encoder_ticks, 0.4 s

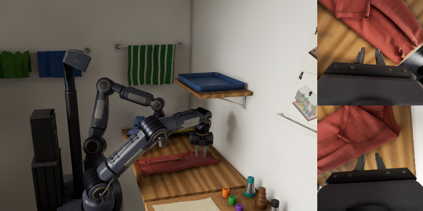R joints -11 46 18 57 -24 82 -47, 586 -56 76, 4 16 -99, 96 -27 0, 30. L joints -16 15 4 99 -14 66 -28, 431 117 79, 8 -16 -98, -80 -60 4, 30. Torso joints 359. Base. Camera 69 -1358 729, 22 94 -27, 97 -23 -1
1927,2570,2256,2694,1773,2977,1513,30,1862,2218,2090,3176,1892,2795,1726,30,359,0,0,2048

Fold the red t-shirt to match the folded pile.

1958,2596,2276,2648,1776,3000,1398,30,1905,2337,2110,3021,1909,2848,1550,30,359,0,0,2048
